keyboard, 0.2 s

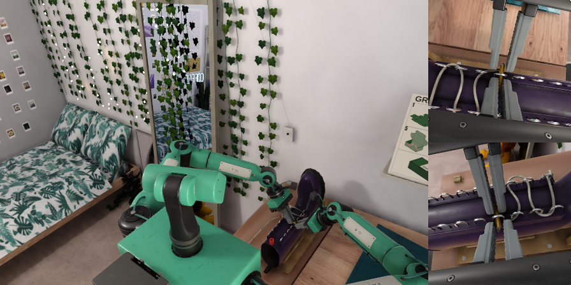R 254 1001 978, -56 68 47, 64 0 77, 13. L 223 996 1003, 40 85 -34, -65 -1 -76, 6. Base. Camera 1903, -5 51 86, 100 10 0

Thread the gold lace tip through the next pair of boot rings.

R> a4 r14 w4 k1 l2 L> a7 r1 w5 x6
